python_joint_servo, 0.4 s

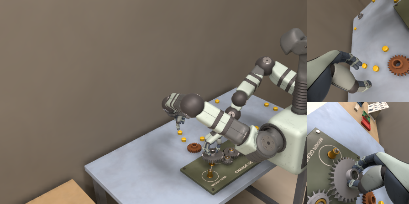R joints 112 -2 75 110 41 11 -43, 349 168 90, -1 0 -100, 40 92 0, 24, tips 11 21 104, 20 57 105, 5 58 105, -8 36 47. L joints 134 32 26 92 7 -31 -74, 558 177 140, 0 0 -100, -50 87 0, 39, tips 13 -13 104, 20 -65 105, 6 -65 105, -8 -34 55. Torso joints 729. Base. Camera -586 1197 1209, 68 -52 -52, -63 -77 -6
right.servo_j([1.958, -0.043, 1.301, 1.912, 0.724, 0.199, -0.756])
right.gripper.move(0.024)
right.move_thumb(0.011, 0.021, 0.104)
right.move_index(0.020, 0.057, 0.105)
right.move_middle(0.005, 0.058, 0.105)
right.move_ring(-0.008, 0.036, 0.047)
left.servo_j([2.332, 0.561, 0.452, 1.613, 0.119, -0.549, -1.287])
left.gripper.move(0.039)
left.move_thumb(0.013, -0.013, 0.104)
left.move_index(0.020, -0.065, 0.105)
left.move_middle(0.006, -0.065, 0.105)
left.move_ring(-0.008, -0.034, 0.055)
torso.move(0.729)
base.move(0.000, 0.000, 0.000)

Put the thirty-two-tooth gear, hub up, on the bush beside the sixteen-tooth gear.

right.servo_j([1.958, -0.040, 1.294, 1.909, 0.702, 0.190, -0.809])
right.gripper.move(0.008)
right.move_thumb(0.014, 0.050, 0.093)
right.move_index(0.018, 0.041, 0.100)
right.move_middle(0.005, 0.042, 0.099)
left.servo_j([2.333, 0.560, 0.452, 1.615, 0.120, -0.548, -1.286])
left.move_index(0.020, -0.064, 0.105)
